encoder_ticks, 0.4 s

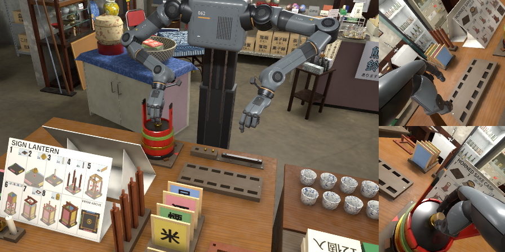R joints 9 57 -55 123 0 -61 73, 459 -166 194, 3 2 -100, 100 3 3, 16, tips 17 29 123, 25 62 125, 6 61 124, -14 43 57. L joints 38 87 -68 123 45 -31 44, 522 259 276, -1 0 -100, -91 42 0, 33, tips 17 -13 124, 27 -80 125, 6 -44 75, -13 -40 67. Torso joints 872. Base. Camera 1661 329 938, -82 -23 -51, -29 96 4
2147,2692,1423,3445,2046,1356,2881,16,17,29,123,25,62,125,6,61,124,-14,43,57,2482,3039,1270,3444,2555,1691,2550,33,17,-13,124,27,-80,125,6,-44,75,-13,-40,67,872,0,0,2048

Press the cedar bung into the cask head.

2145,2679,1416,3417,2035,1372,2883,1,22,63,108,23,43,117,6,44,116,-13,43,57,2486,3034,1269,3439,2561,1689,2545,33,16,-13,124,27,-80,125,6,-44,75,-13,-40,66,871,0,0,2048
